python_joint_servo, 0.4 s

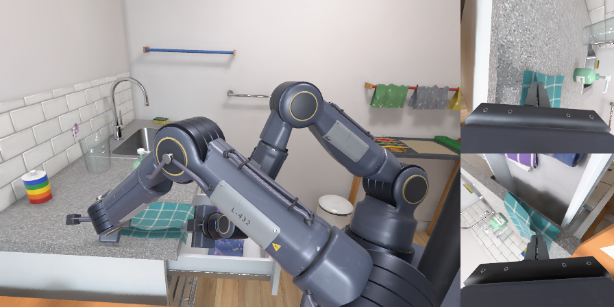R joints -44 68 -10 102 63 -51 -85, 550 41 937, 85 -12 -52, -36 59 -72, 2. L joints -8 64 -26 69 -97 -31 -33, 732 148 936, 62 -43 -66, 36 -59 72, 2. Torso joints 593. Base. Camera 105 506 1451, 49 -78 -39, -84 -55 3
right.servo_j([-0.773, 1.188, -0.166, 1.779, 1.099, -0.891, -1.491])
right.gripper.move(0.002)
left.servo_j([-0.134, 1.123, -0.460, 1.205, -1.700, -0.542, -0.577])
left.gripper.move(0.002)
torso.move(0.593)
base.move(0.000, 0.000, 0.000)

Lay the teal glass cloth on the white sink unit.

right.servo_j([-0.769, 1.191, -0.163, 1.778, 1.091, -0.889, -1.476])
right.gripper.move(0.004)
left.servo_j([-0.131, 1.126, -0.459, 1.206, -1.697, -0.539, -0.582])
left.gripper.move(0.003)
